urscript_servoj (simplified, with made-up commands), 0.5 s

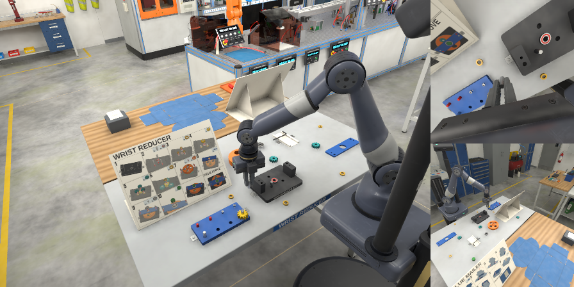R joints -47 36 87 0 57 62, 369 334 103, 1 0 -100, -25 -97 0, 11. Torso joints 526. Base. Camera -292 804 834, 74 -38 -56, -51 -86 -8
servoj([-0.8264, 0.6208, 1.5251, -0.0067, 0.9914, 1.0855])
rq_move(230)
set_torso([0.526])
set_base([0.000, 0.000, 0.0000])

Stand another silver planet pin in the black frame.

servoj([-0.5629, 0.5093, 1.6607, -0.0121, 0.9686, 0.8258])
rq_move(255)
set_base([0.000, 0.000, -0.0007])
